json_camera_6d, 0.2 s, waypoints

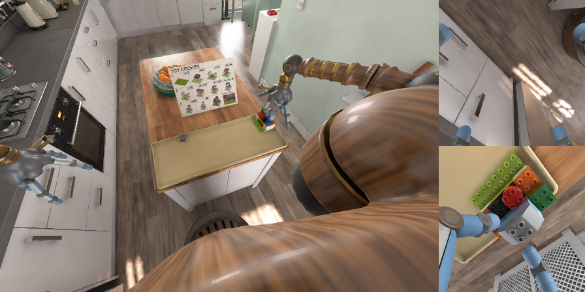R 322 -210 887, 0 53 85, 92 -33 21, 51, tips 0 -36 179, 143 0 160, 0 35 179, -143 0 160. L -684 134 629, 0 53 85, 91 -35 22, 195, tips 0 110 179, 110 0 179, 0 -110 179, -110 0 179. Camera 770, 0 -52 -85
{"right": {"position": [0.322, -0.210, 0.887], "rotation": [-0.388, -0.784, 0.485, 0.921, -0.328, 0.208], "gripper": 0.051, "thumb": [0.000, -0.036, 0.179], "index": [0.143, 0.000, 0.160], "middle": [0.000, 0.035, 0.179], "ring": [-0.143, 0.000, 0.160]}, "left": {"position": [-0.684, 0.134, 0.629], "rotation": [-0.416, -0.773, 0.479, 0.909, -0.353, 0.220], "gripper": 0.195, "thumb": [0.000, 0.110, 0.179], "index": [0.110, 0.000, 0.179], "middle": [0.000, -0.110, 0.179], "ring": [-0.110, 0.000, 0.179]}}

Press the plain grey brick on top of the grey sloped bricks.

{"right": {"position": [0.311, -0.218, 0.868], "rotation": [-0.391, -0.783, 0.485, 0.921, -0.332, 0.206], "gripper": 0.049, "thumb": [0.000, -0.034, 0.179], "index": [0.146, 0.000, 0.157], "middle": [0.000, 0.033, 0.179], "ring": [-0.145, 0.000, 0.157]}, "left": {"position": [-0.684, 0.134, 0.630], "rotation": [-0.416, -0.773, 0.479, 0.909, -0.353, 0.220], "gripper": 0.195, "thumb": [0.000, 0.110, 0.179], "index": [0.110, 0.000, 0.179], "middle": [0.000, -0.110, 0.179], "ring": [-0.110, 0.000, 0.179]}}
